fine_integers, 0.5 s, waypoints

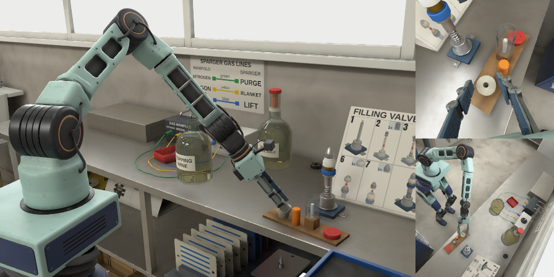R 535 -324 876, 25 -55 -79, -91 -42 0, 52. Camera -556 -679 1445, 84 45 -31, 46 -89 -4
53496,-32423,87588,22632,-14452,7638,5223

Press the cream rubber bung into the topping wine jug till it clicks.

53500,-32403,87588,22638,-14446,7637,3424
